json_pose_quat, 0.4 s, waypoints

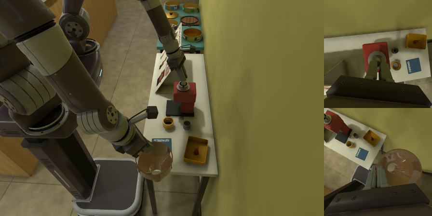R 359 -237 351, 36 27 -90, 58 -81 -1, 6. L 490 240 230, 37 -13 -92, -33 -94 0, 12. Base. Camera 428 -558 862, -4 68 -73, 100 4 -3
{"right": {"position": [0.359, -0.237, 0.351], "rotation": [0.074, -0.927, -0.297, -0.216], "gripper": 0.006}, "left": {"position": [0.490, 0.240, 0.230], "rotation": [0.034, 0.966, -0.164, 0.195], "gripper": 0.012}, "base": [0.000, 0.000, 0.000]}

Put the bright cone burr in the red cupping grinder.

{"right": {"position": [0.359, -0.238, 0.351], "gripper": 0.000}, "left": {"position": [0.490, 0.240, 0.227], "gripper": 0.000}}
